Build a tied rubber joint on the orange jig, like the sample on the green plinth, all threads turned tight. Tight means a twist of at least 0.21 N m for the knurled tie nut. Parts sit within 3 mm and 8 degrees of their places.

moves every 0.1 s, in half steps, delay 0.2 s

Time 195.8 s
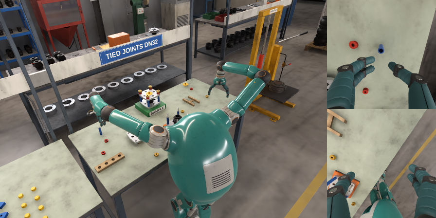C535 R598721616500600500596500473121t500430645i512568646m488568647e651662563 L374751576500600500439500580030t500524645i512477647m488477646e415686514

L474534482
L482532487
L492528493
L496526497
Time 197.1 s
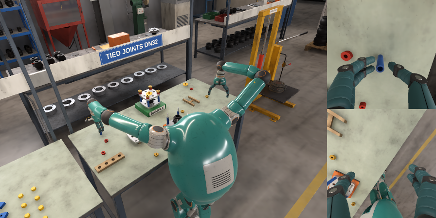C535 R598721616500600500596500473121t500430645i512568646m488568647e651662563 L369762573500600500439500580027t500523645i512479647m488478646e413693513

Lt500496500i500505500m500504500
Lt500496500i500505500m500504500
Lt500496500i500505500m500504500
Lt500496500i500505500m500504500
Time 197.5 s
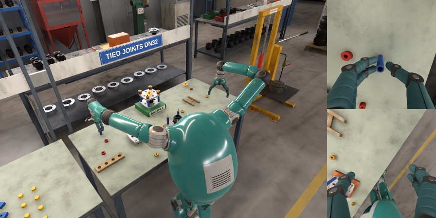C535 R598721616500600500596500473121t500430645i512568646m488568647e651662563 L369762573500600500439500580017t500518645i512485647m488482646e413693513

Lt500496500m500504500
Lt500496500m500504500
Lt500499500m500501500
Lt500488495i500510496m500508497
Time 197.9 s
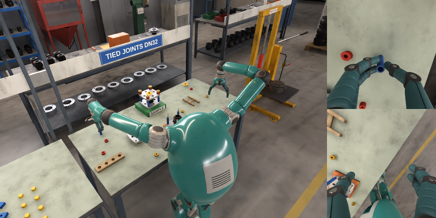C535 R598721616500600500596500473121t500430645i512568646m488568647e651662563 L369762573500600500439500580010t500514646i512488647m488486646e413693513

Lt500478488i500518491m500516492
Lt500479489i500517492m500516493
Lt500482491i500515494
Lt500487494i500511496m500512496
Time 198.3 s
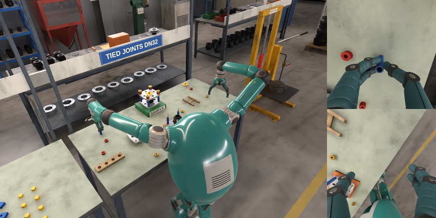C535 R598721616500600500596500473121t500430645i512568646m488568647e651662563 L369762573500600500439500580004t500511644i512491646m488487646e413693513

hold
L500496500
L507474501t500488494i500510495m500512495
L522450502500502500500t500489495i500510496m500511495
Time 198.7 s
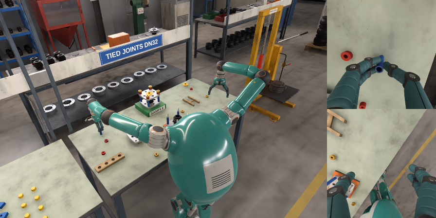C535 R598721616500600500596500473121t500430645i512568646m488568647e651662563 L369762573500600500439500580005t500511644i512491646m488487646e413693513

L554446507500508500500
L587458509500512500500i500509496m500510496
L608466509500516500500e498446460
L617470508500516500500t500487495i500510496m500511496e502452471
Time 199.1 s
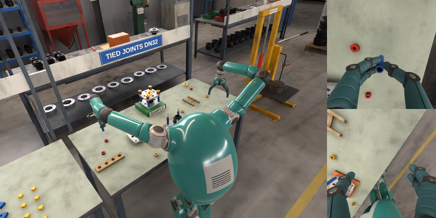C535 R598721616500600500596500473121t500430645i512568646m488568647e651662563 L377753573500600500443500582005t500511645i512491646m488488646e413686509

L621472508499518498500t500485493i500511495m500513495e505460481
L622472510499518498500t500484492i500513494m500514494
L622472510499518498500
L621470508501516497500t500488495i500510496m500511496
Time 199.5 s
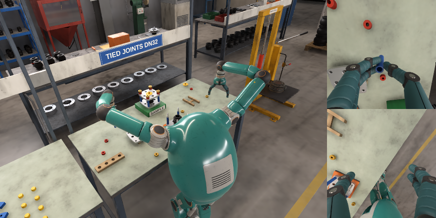C535 R598721616500600500596500473121t500430645i512568646m488568647e651662563 L402747575499600500453500588005t500511645i512491646m488487646e413676503

L619472509501516497500
L619472509499518498500i500509496
L622472510499518498500t500490496i500508497m500510496e528470535
L619472509499518498500m500509496
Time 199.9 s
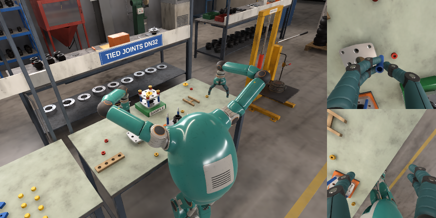C535 R598721616500600500596500473121t500430645i512568646m488568647e651662563 L428741577500600501464499593005t500511645i512491646m488487646e415670503

L619472509499518498500i500507497
L619472509499516498500t500490496
L619472509499516498500
L619472509499516498500e550474550
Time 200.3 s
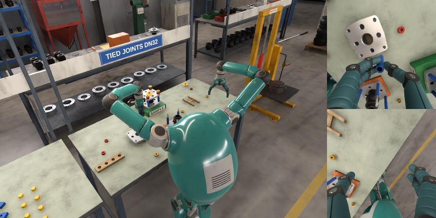C535 R598721616500600500596500473121t500430645i512568646m488568647e651662563 L454735579500600500477500597005t500512645i512491646m488488646e422664511

L621472508499518498500e558468548
L620472507502518499500e561474548
L618476507502516499500e565482551
L619478509499516498500e572484552
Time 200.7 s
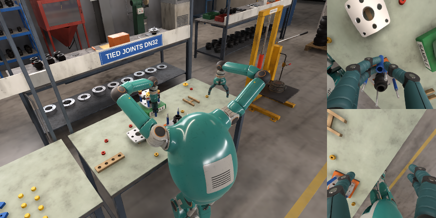C535 R598721616500600500596500473121t500430645i512568646m488568647e651662563 L480729581500600500490500599005t500512645i512491646m488488646e433659522

L622486510499518498500
L624494509500518500500
L621500508502518499500
L621502508501518497500
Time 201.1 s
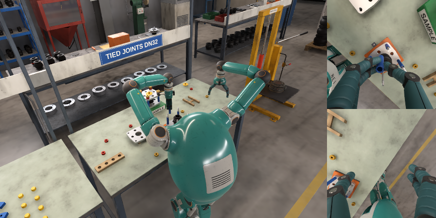C535 R598721616500600500596500473121t500430645i512568646m488568647e651662563 L506725583500600500503500600005t500512645i512491646m488488646e448655533

L614502508499516498500
L604504506500514500500
L578504505502510499500
L550502504502508499500
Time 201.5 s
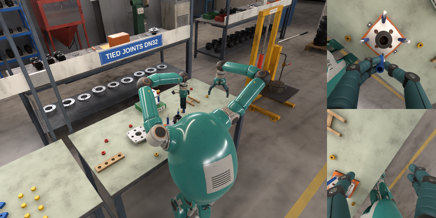C535 R598721616500600500596500473121t500430645i512568646m488568647e651662563 L532725585500600499515501599005t500512645i512491646m488488646e468656543

L525500504m500508497
L513500502
hold
hold
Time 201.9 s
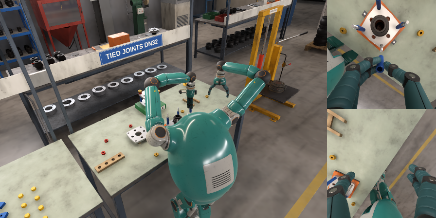C535 R598721616500600500596500473121t500430645i512568646m488568647e651662563 L541726586500600500520500598005t500512645i512491646m488488646e478658546

hold
hold
L500500500
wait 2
L484506504497502499500
L471512509495502498500
L473518508e482506501
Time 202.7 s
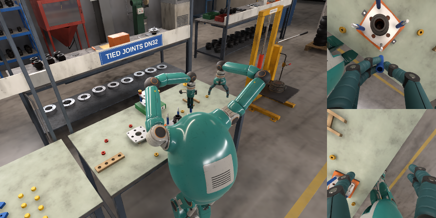C535 R598721616500600500596500473121t500430645i512568646m488568647e651662563 L542726586500600500520500598005t500512645i512491646m488487646e479658546

L484518504
L494518501
L498516501
L500510500
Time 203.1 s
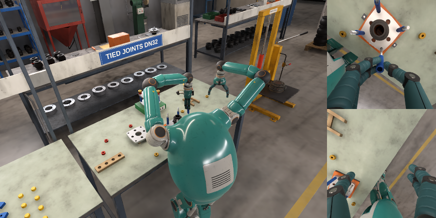C535 R598721616500600500596500473121t500430645i512568646m488568647e651662563 L537729587501600498521502598005t500512645i512491646m488487646e475660547

L500504500
hold
hold
L500524500
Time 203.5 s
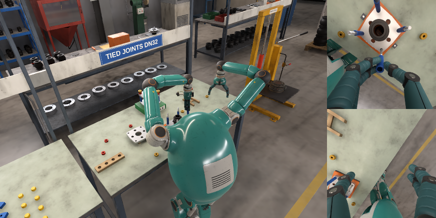C535 R598721616500600500596500473121t500430645i512568646m488568647e651662563 L537731587501600498521502598005t500512645i512491646m488487646e475661547

L500550500t500491496i500506498
L500568500
L500572500
L500570500
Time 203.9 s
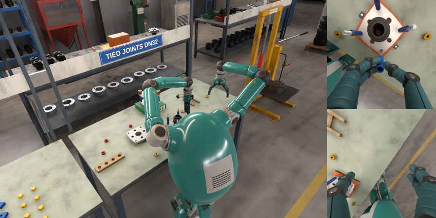C535 R598721616500600500596500473121t500430645i512568646m488568647e651662563 L537738587501600498521502598006t500512645i512491647m488487646e475663548

L499562498
L499546498
L500530500
L500514500
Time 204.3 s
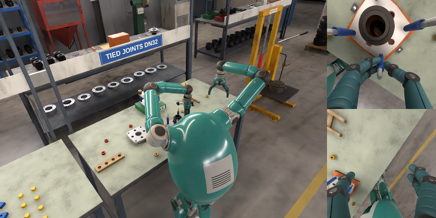C535 R598721616500600500596500473121t500430645i512568646m488568647e651662563 L537753587501600497521502598006t500512645i512491647m488487646e476670552

hold
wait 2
Lt500495498i500503499m500504498
Lt500501500i500501500m500501500
Lt500502500i500498500m500499500
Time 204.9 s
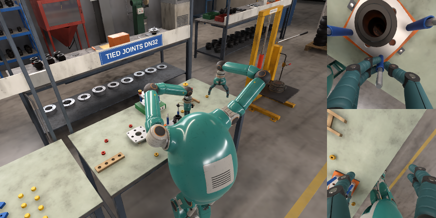C535 R598721616500600500596500473121t500430645i512568646m488568647e651662563 L537755587500600498521502598006t500512645i512491647m488487646e476672552

Lt500503500i500497500m500497500
Lt500503500i500495500m500496500
Lt500508500i500488500m500491500
Lt500507500i500490500m500493500
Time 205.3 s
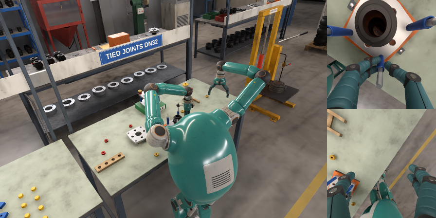C535 R598721616500600500596500473121t500430645i512568646m488568647e651662563 L537755587500600498521502598010t500515645i512490647m488486646e476672552

Lt500505500m500496500
Li500497500
hold
hold
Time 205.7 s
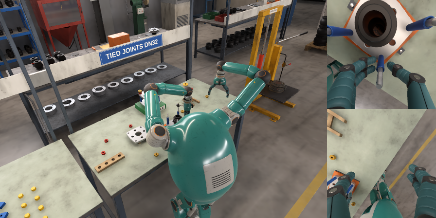C535 R598721616500600500596500473121t500430645i512568646m488568647e651662563 L537755587501600498521502598025t500522646i512480647m488479646e476672552

hold
L500470500
L498442501500498500500t500504500i500496500m500496500
L488426500500496500500t500513500i500488500m500488500
L478428494500494500500t500521500i500480500m500480500
L465446490500490500500t500526500i500474500m500474500
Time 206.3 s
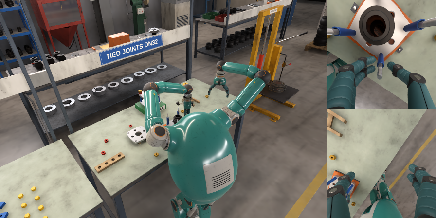C535 R598721616500600500596500473121t500430645i512568646m488568647e651662563 L537749587501600498520502598027t500522646i512478647m488478646e475669551

L456468486498486501500t500528500i500472500m500472500
L451482486498486501500t500528500i500471500m500471500
L451486486500486500500t500519500i500479499m500479500e461478476
L451490486500486500500t500513499m500488499
